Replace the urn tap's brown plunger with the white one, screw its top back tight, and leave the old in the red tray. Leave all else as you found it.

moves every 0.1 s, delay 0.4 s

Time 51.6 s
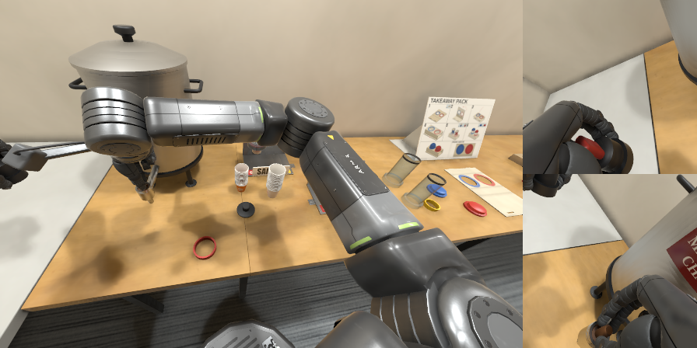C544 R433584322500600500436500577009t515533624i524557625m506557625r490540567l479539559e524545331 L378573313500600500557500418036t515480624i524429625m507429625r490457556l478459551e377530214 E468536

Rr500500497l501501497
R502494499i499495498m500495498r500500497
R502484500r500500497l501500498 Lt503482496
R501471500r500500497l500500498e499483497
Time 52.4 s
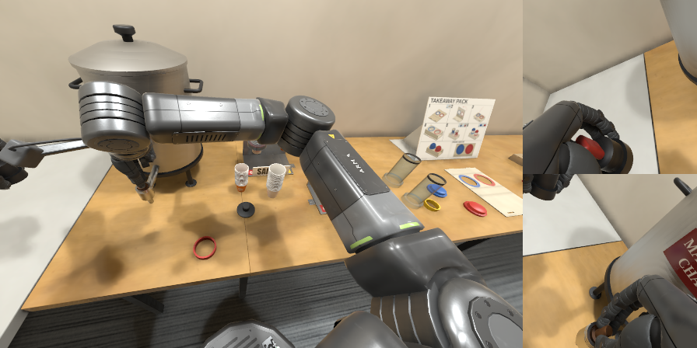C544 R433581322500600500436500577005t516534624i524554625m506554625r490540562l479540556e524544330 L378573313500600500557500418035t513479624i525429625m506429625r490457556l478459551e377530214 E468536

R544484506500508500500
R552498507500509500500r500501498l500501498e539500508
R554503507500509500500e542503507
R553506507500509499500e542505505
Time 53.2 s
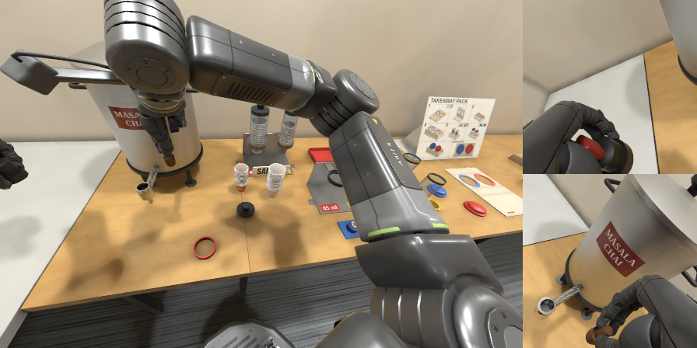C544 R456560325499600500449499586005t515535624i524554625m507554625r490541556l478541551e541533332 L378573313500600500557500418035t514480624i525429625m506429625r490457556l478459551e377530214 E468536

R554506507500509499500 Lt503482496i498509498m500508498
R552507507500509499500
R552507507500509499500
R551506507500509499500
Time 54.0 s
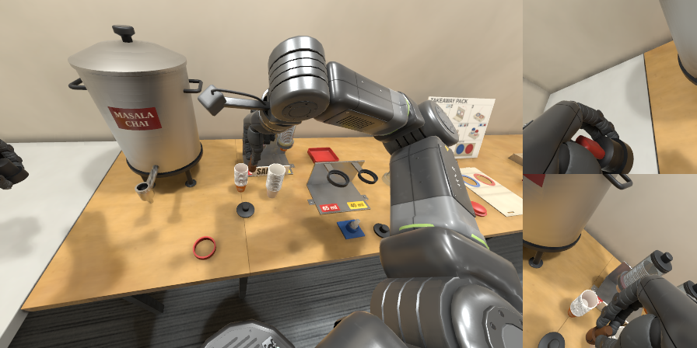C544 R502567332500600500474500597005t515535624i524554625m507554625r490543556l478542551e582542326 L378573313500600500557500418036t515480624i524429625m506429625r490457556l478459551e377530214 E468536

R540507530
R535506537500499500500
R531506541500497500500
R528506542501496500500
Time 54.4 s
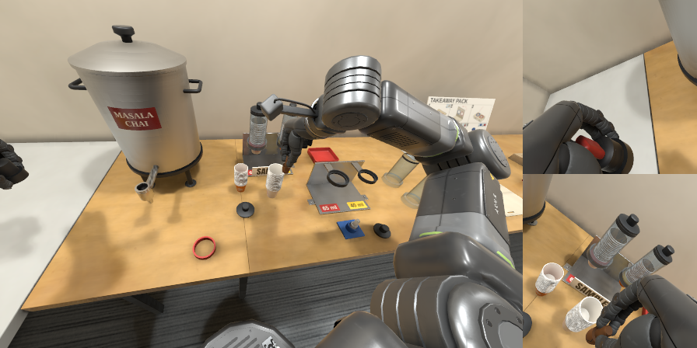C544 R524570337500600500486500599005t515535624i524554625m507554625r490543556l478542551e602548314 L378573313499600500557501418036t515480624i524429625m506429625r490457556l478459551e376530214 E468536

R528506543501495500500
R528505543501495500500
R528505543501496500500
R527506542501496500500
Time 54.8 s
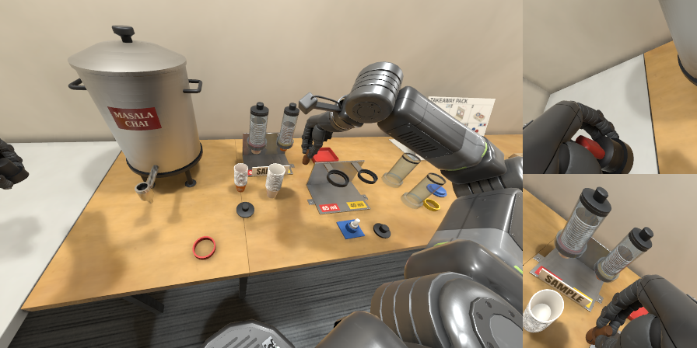C544 R540573353500600499485501599005t515535624i524554625m507554625r490543556l478542551e613553302 L378573313499600500557500418036t515480624i524429625m506429625r490457556l478459551e376530214 E468536

R527506543501495500500t501509497i499496499m499496498
R527505543501495500500
R527505543501496500500
R527505544501496500500e487498518
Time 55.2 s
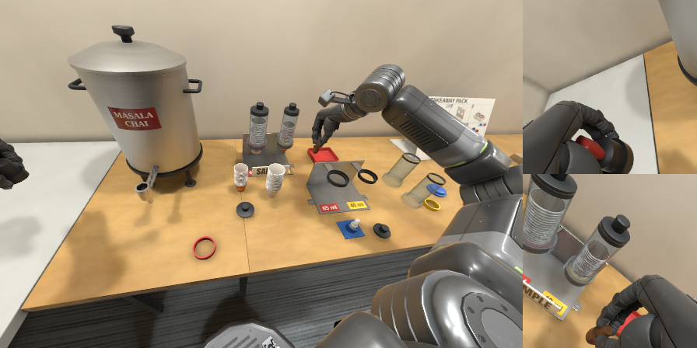C544 R551576370500600500479500598005t515535624i524554625m507554625r490543556l478542551e615554300 L378573313499600500557500418036t515480624i524429625m506429625r490457556l478459551e376530214 E468536

R527505544501495500500e482496522
R525505542501495500500e478496524
R525507542501496500500
R521513536501497500500
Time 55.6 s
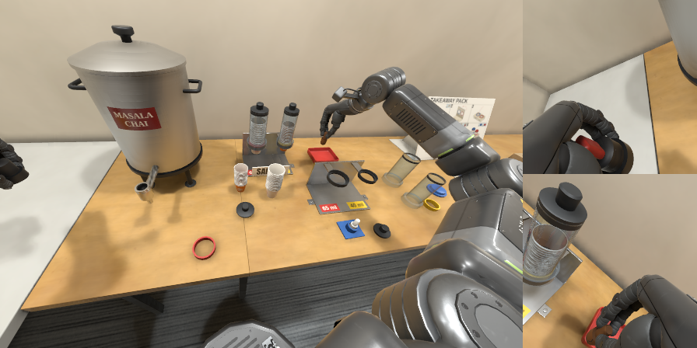C544 R566580391500600500471500596004t516535624i524555626m506554625r490543556l478542551e612554304 L378573313499600500557501418036t515480624i524429625m506429625r490457556l478459551e376530214 E468536

R514523525501498500500
R507529514501499500500
R502533506
R499530501
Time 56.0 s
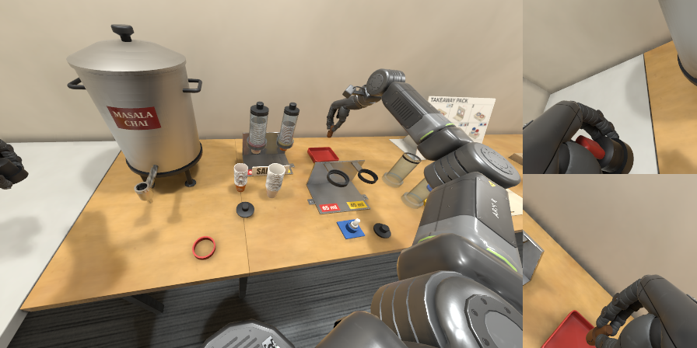C544 R578583410500600500465500594004t516535624i524555626m506554625r490543556l478542551e603552314 L378573313499600500557501418036t515480624i524429625m506429625r490457556l478459551e376530214 E468536

R499524499500501500500
R499514498
R498505498 Lt501482496i498510498
hold
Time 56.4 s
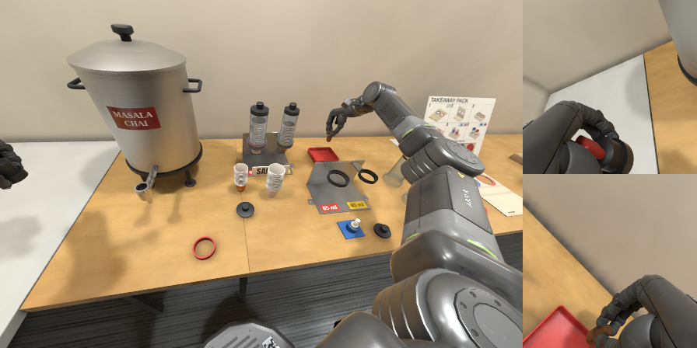C544 R583594417500600500463500593004t516535624i524555626m506554625r490543556l478542551e597555319 L378573312499600500557501418036t515480624i524429625m506429625r490457556l478459551e376530214 E468536

hold
hold
hold
hold
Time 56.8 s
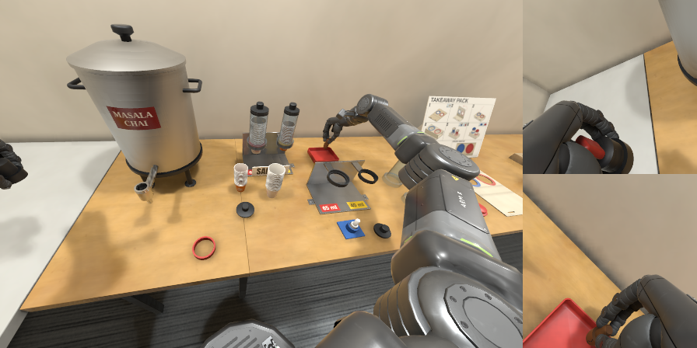C544 R583604418500600500464500593004t516535624i524555626m506554625r490543556l478542551e597558318 L378573312499600500557501418036t515480624i524429625m506429625r490457556l478459551e376530214 E468536

R498497498
hold
R499497498
Ri499494498m500497499
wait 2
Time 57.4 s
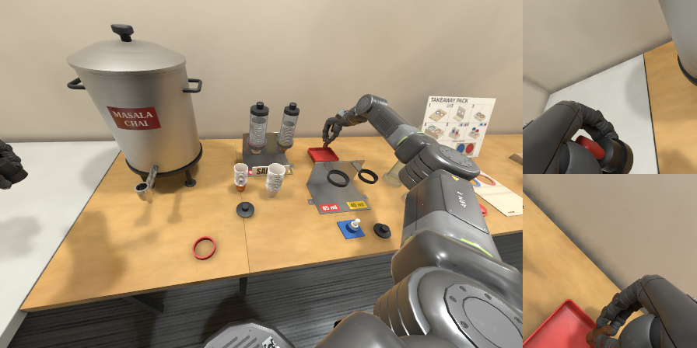C544 R582604418500600500464500593004t516535624i524555626m506554625r490543556l478542551e597558318 L378573313499600500557500418036t515480624i523428625m506429625r490457556l478459551e376530214 E468536

R499502494
R498508488
R499513487
R500516492 Lt500482496
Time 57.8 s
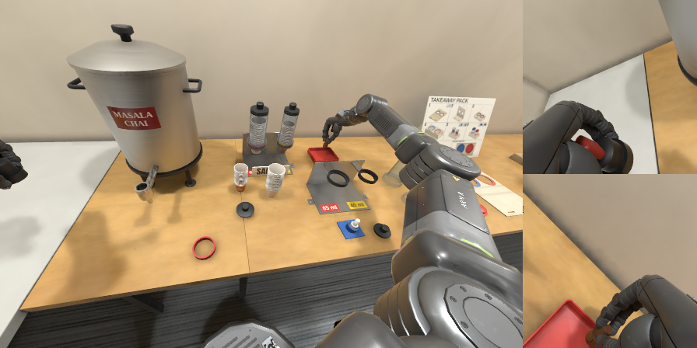C544 R582604417500600500464500593004t516535624i524555626m506555626r490543556l478542551e597558318 L378573313499600500557500418036t515480624i523428625m506429625r490457556l478459551e376530214 E468536

R499516496
R499514498
R499508499
hold
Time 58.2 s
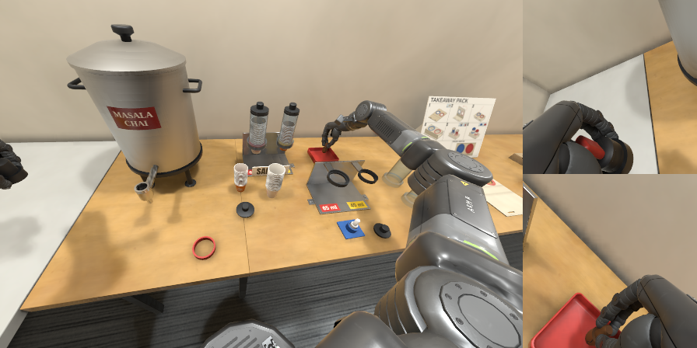C544 R582608414500600500464500593004t516535624i524555626m506555626r490543556l478542551e601559315 L378573313499600500557501418036t515480624i523428625m506429625r490457556l478459551e376530214 E468536

hold
hold
R500499499t500507498i498495498m500496498
Rt500503499i499498499m500498499
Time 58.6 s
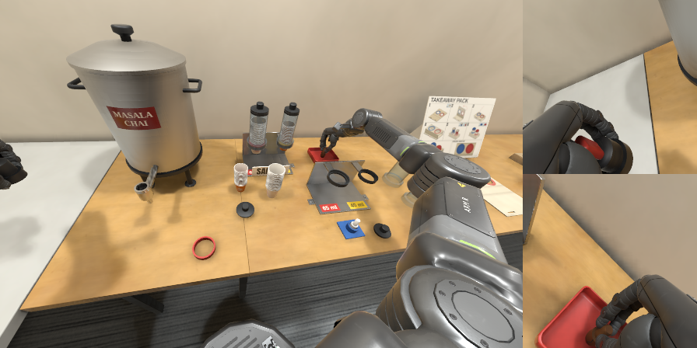C544 R582614414500600500464500593004t515535624i524555626m506555626r490543556l478542551e601560315 L378573313499600500557500418036t513480624i523429625m506429625r490457556l478459551e376530214 E468536

Rt501500500i500501500m500501500
Rt500499500
Rt500499500i500502500m500502500
R500497499t500498500i500502500m500503500
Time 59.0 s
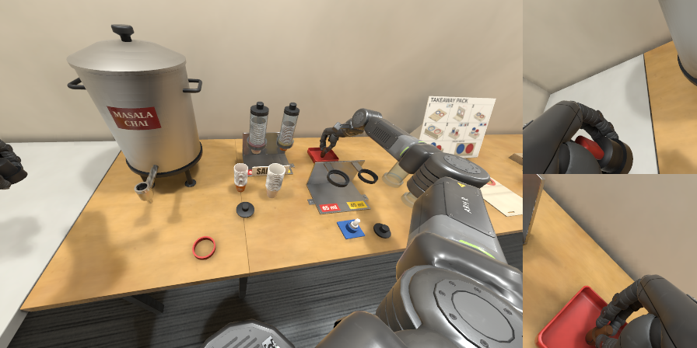C544 R582614414500600500464500593004t515535624i524554626m506555626r490543556l478542551e601560315 L378573313499600500557500418036t513480624i523429625m506429625r490457556l478459551e376530214 E468536

R500488499500499500500t500496500i500504500m500505500
R499476499501498500500t500492500i500510500m500510500r500498504l500499504 Lt503482497
R500464498501497500500t500495500m500508500r500499504l500499503e500489501
R501457496500495500500t500498500r500498507l501498505e498487503
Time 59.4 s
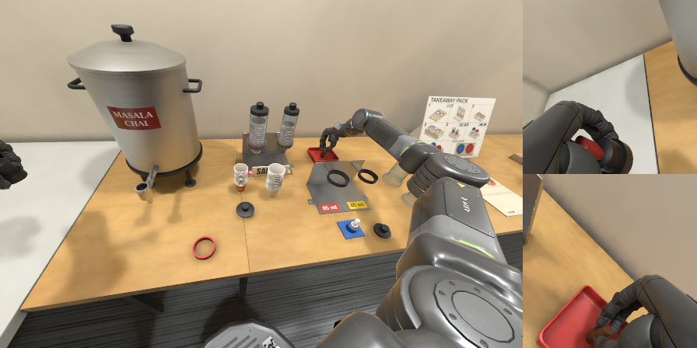C544 R582614414500600500464500593008t515533624i524556626m506556626r490543556l478542551e601560315 L378573313499600500557500418036t513480624i523429625m506429625r490457556l478459551e376530214 E468536

R505454488500492500500i500501500r500500504l500500503
R510458478500489500500r500500503l500501503
R518468466500485500500r500500502l500500502
R523480457500483500500r500500502
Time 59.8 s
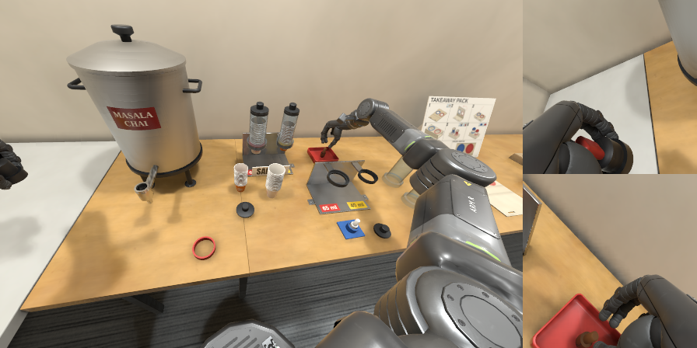C544 R582603414500600500460499592024t515527624i524566626m506566626r490542559l478541554e602558315 L378573313499600500557501418036t514480625i523429625m506429625r490457556l478459551e376530214 E468536

R525488453500482500500r500500502
R525491452499482500500l501500501
R525492453499482500500r500499501
R524492452499482500500l501500501
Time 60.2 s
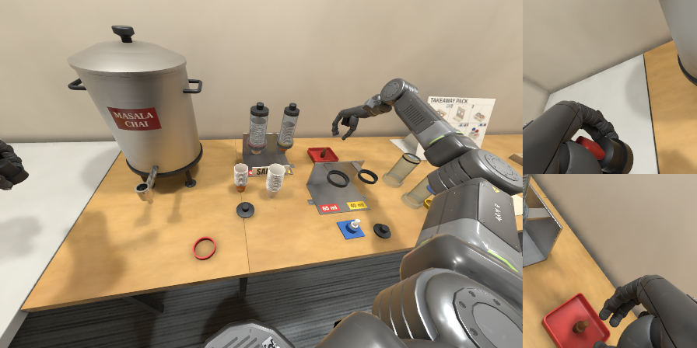C544 R588588403500600501444499583024t515527624i524566626m506567626r490541564l478540558e607554310 L378573313499600500557500418036t515480625i523429625m506429625r490457556l478459551e376530214 E468536

R519493451499482500500l500499501e516502472
R513494451499481501500e513505473
R502495450499481501500e512506472 Lt501482496
R491496450500481500500e512503469
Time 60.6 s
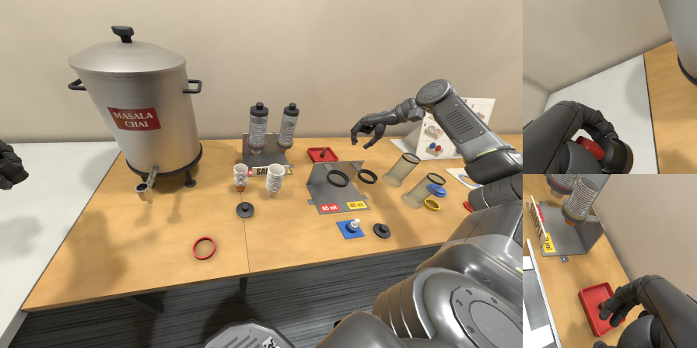C544 R599584383500600501424500565024t515527624i524566626m506567626r490541566l479540559e617554296 L378573313499600500557500418036t515480625i523429625m506429625r490457556l478459551e376530214 E468536

R482498451500482500500e510503472
R476499451499482500500e508502473
R474500451499482500500e506503475
R473500451499481501500e505504476
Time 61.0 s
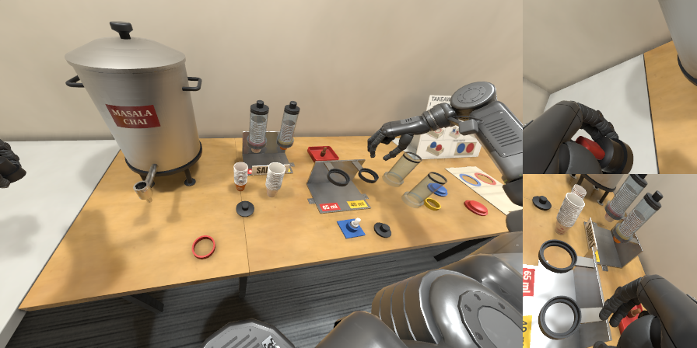C544 R602581361500600500409500541024t515527624i524566626m506567626r490540566l478539559e624554282 L378572312499600500557500418036t514480625i523429625m506429625r490457556l478459551e376530214 E468536

R473501452499482501500
R474503453499482501500
R480514462499484500500
R486525475499488500500
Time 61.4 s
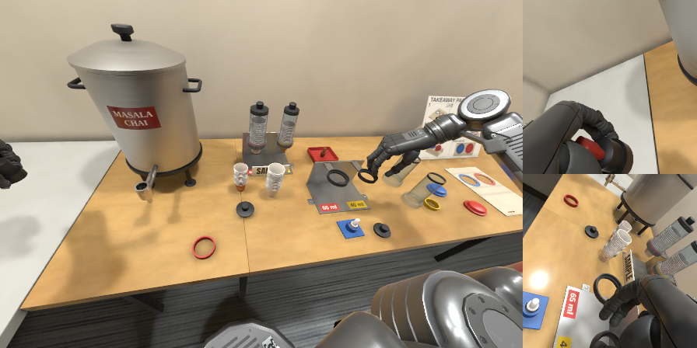C544 R593581341501600501401500515024t515527624i524566626m506567626r490540566l478539560e628556270 L378572313499600500557500418036t514480625i523429625m506429625r490457556l478459551e376530214 E468536

R492532487499491501500
R496535495499494501500
R499530498500496500500e500504498
R500521499500497500500e500504500
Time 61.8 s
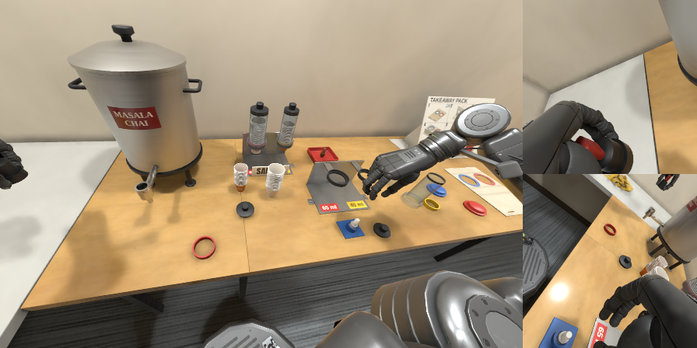C544 R583586324501600501401501490024t515527624i524566626m506567626r490540566l478539560e629558261 L378573313499600500557501418036t514480625i523429625m506429625r490457556l478459551e376530215 E468536

R499510499
hold
hold
hold
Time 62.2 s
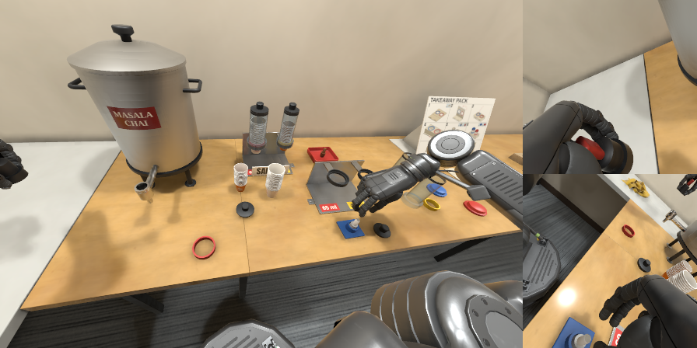C544 R582599321500600500402500482024t515527624i524566626m506567626r490540566l478539560e629559258 L378573313499600500557501418036t514480625i523429625m506429625r490457556l478459551e376530215 E468536

R500505499
R500513499
R500518499
R500519500
R500517500
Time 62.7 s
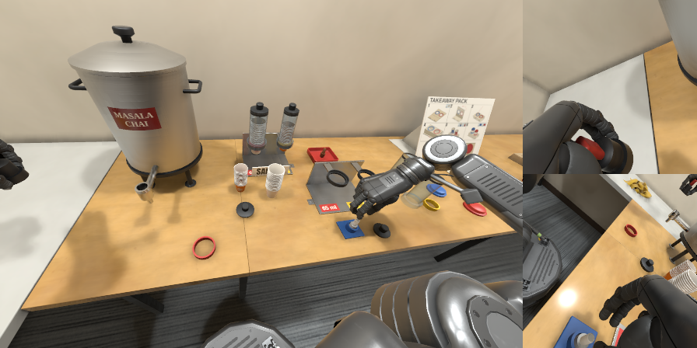C544 R582602322500600500402500481024t515527624i524566626m506567626r490540566l478539560e629560258 L378573313499600500557501418036t514480625i523429625m506429625r490457556l478459551e376530215 E468536

R499513499
R499507499
hold
hold
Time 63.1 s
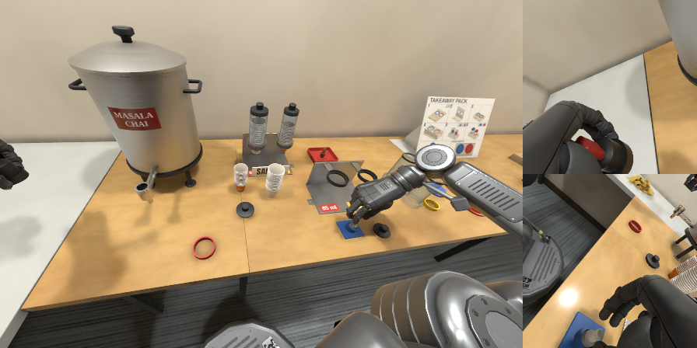C544 R582610322500600500402500481024t515527624i524566626m506567626r490540566l478539560e629560258 L378573313499600500557501418036t514480625i523429625m506429625r490457556l478459551e376530215 E468536

hold
hold
hold
R500499500
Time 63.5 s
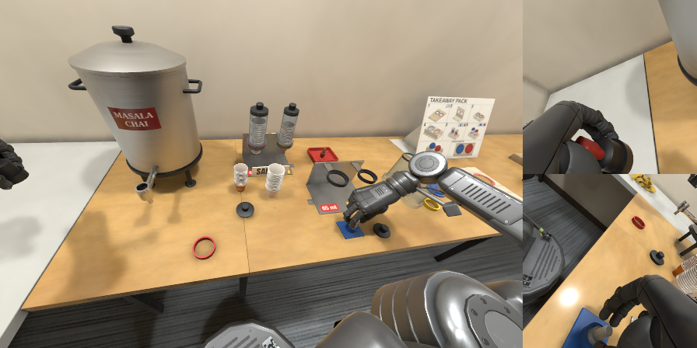C544 R582613322500600500402500481024t515527624i524566626m506567626r490540566l478539560e629560258 L378573313499600500557501418036t514480625i523429625m506429625r490457556l478459551e376530215 E468536

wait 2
R499499499
hold
Rt500502500i500496500m500497500
Rt500505500i500494500m500494500
Ri499494499
Rt500504500i499493499m500494499
Rt500504500m500494500
Rt500504500i500496500m500495500
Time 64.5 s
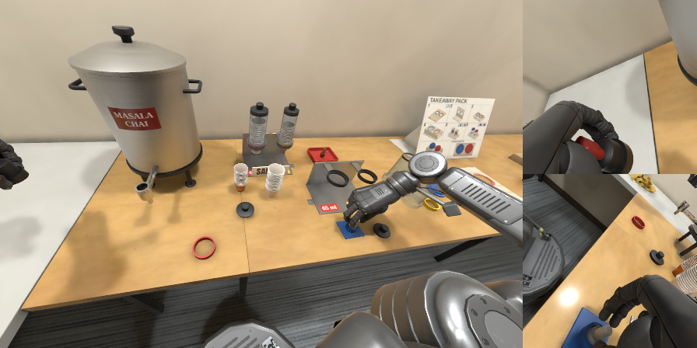C544 R582614322500600500402500481021t515528624i524564626m506565626r490540566l478539560e629560258 L378573313499600500557501418036t514480625i523429625m506429625r490457556l478459551e376530215 E468536

Rt500504500i500496500m500495500
Rt500499500i500501500m500494500
Rt500503499i500499499m500499499
Rt500508497i499498499m500498498r500500498l501500498
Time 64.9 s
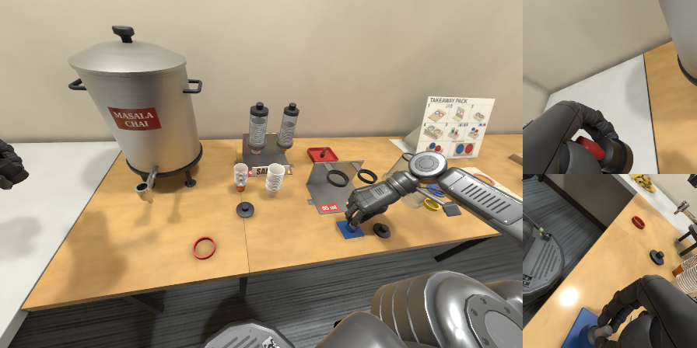C544 R582614322500600500402500481009t515533624i523557625m506558625r490540566l478539560e629560258 L378573313499600500557501418036t514480625i523429625m506429625r490457556l478459551e376530215 E468536

R500498500m500499498r500500497
R500489500500502500500t500507498r500500497l501501497
R497479499500504500500t500505499i500496499r500500497e500502496
R486473498500504500500m500497499r500500497l500500498
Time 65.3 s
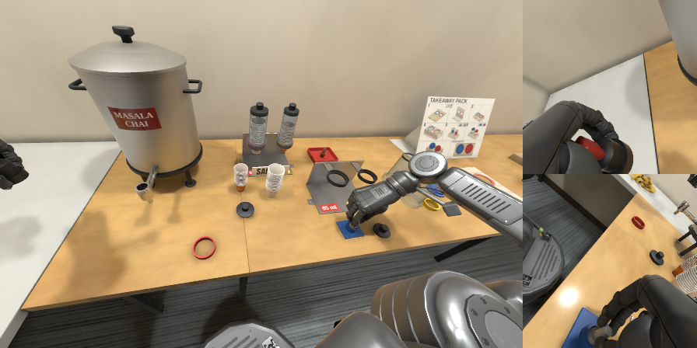C544 R582613322500600500402500481007t515533625i524556625m506554626r490540566l478539559e629560258 L378573313499600500557501418036t514480625i523429625m506429625r490457556l478459551e376530215 E468536

R474471499500504500500l500500498
R461477500500503500500
R451483500i499498499r500501498l500501498
R447486499
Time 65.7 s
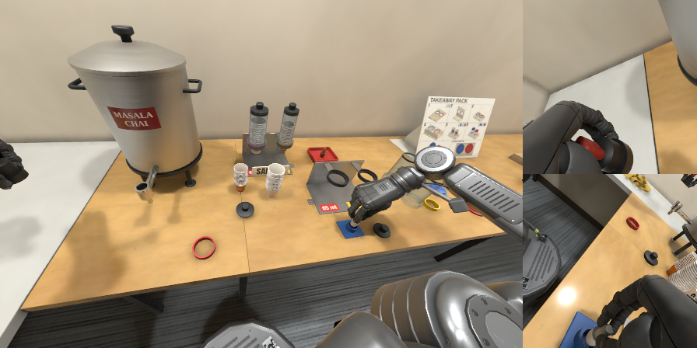C544 R581608322499600500401499484005t515535624i524556625m506555625r490540562l479540556e629560257 L378573313499600500557501418036t514480625i523429625m506429625r490457556l478459551e376530215 E468536

R448486499500501500500
R448487500t501507498i499497499m500497498r500501499e493499536
R448486500t501508498i499496499m500496498r500501499l500501499
R449486499r500501498l500501498
